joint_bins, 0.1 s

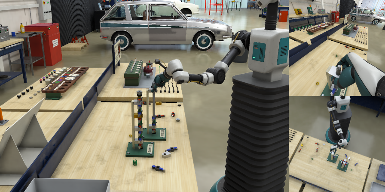R joints 50 -8 55 -53 -96 122, 636 -294 1046, 48 -22 -85, -43 -90 0, 16, tips 15 24 124, 15 66 125, 6 45 63, -10 42 56, -22 42 51. Torso joints 411. Base. Camera 1548 1146 1587, -48 -81 -32, -86 51 -1

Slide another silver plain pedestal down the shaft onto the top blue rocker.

125 129 119 129 136 137 2 128 128 128 128 128 128 128 128 128 128 128 128 128 128 128 128 128 128 128
